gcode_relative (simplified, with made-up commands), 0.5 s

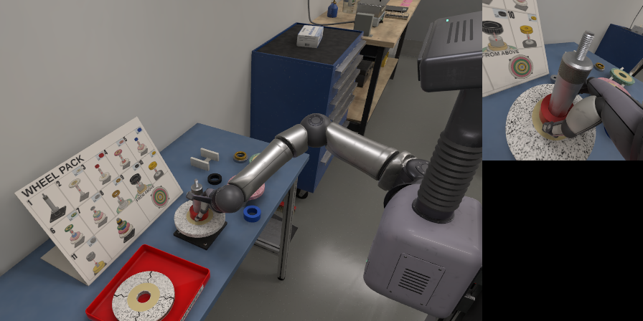R 600 -38 83, 49 21 -85, 39 -92 0, 48, tips 12 9 104, 20 70 105, 5 70 105, -9 36 47. Base. Camera 141 559 806, 38 -71 -59, -88 -47 0

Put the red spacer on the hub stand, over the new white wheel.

G91 G1 X-0.1 Y0.0 Z-0.9 A0.0 B0.0 C0.0 S58.4
M100 (thumb) -1.0 -23.8 2.5
M100 (index) 1.0 13.4 0.7
M100 (middle) 0.1 15.6 1.9
